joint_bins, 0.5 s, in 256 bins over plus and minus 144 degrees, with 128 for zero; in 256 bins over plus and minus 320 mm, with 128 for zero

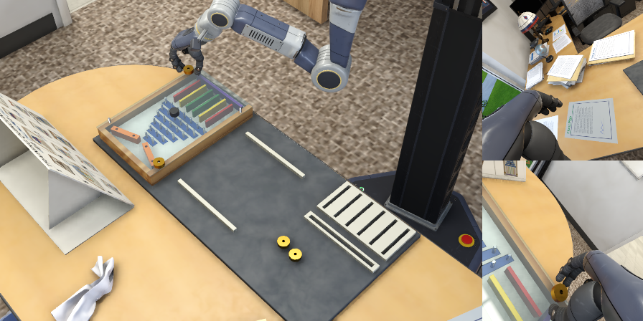R joints 67 11 1 102 -7 -78 11, 228 -601 70, -1 1 -100, 17 -98 -1, 34, tips 15 22 124, 24 72 125, 7 72 126, -10 40 62, -22 39 56. L joints 74 82 -32 115 83 -115 29, 370 334 413, 0 0 -100, -100 0 0, 96, tips 15 12 123, 21 -106 124, 4 -106 125, -13 -107 122, -28 -104 102. Torso joints 554. Base. Camera 1179 297 1189, -52 -40 -76, -58 82 -4

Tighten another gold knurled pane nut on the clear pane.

141 138 129 115 161 114 69 92 128 128 128 128 128 128 128 128 128 128 128 129 128 128 129 128 128 128 128 128 128 128 255 128 128 128 128 128 128 128 128 128 128 128 128 128 128 128 128 128 128 128
